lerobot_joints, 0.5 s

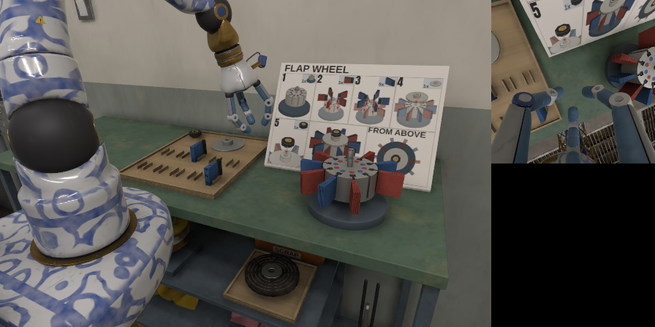R joints -53 25 -73 120 22 39 107, 467 -112 165, 19 -23 -95, -75 -67 2, 33, tips 0 -24 146, 21 12 146, -21 12 146. Torso joints 501. Base. Camera -208 -443 411, 80 42 -43, 45 -89 -5
{"j1.pos": -52.6, "j2.pos": 24.9, "j3.pos": -72.7, "j4.pos": 120.4, "j5.pos": 22.0, "j6.pos": 38.9, "j7.pos": 106.9, "grip.pos": 23, "thumb_x.pos": 0.0, "thumb_y.pos": -24.5, "thumb_z.pos": 146.3, "index_x.pos": 21.3, "index_y.pos": 12.1, "index_z.pos": 146.5, "middle_x.pos": -21.1, "middle_y.pos": 12.3, "middle_z.pos": 146.3, "t1.pos": 501.2, "forward.pos": 0.0, "left.pos": 0.0, "turn_left.pos": 0.0}

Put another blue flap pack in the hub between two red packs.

{"j1.pos": -51.0, "j2.pos": 23.3, "j3.pos": -51.3, "j4.pos": 119.8, "j5.pos": 26.4, "j6.pos": 32.8, "j7.pos": 85.7, "grip.pos": 23, "thumb_x.pos": 0.0, "thumb_y.pos": -24.6, "thumb_z.pos": 146.3, "index_x.pos": 21.4, "index_y.pos": 12.7, "index_z.pos": 146.4, "middle_x.pos": -21.1, "middle_y.pos": 12.4, "middle_z.pos": 146.3, "t1.pos": 501.2, "forward.pos": 0.1, "left.pos": 0.0, "turn_left.pos": 0.0}
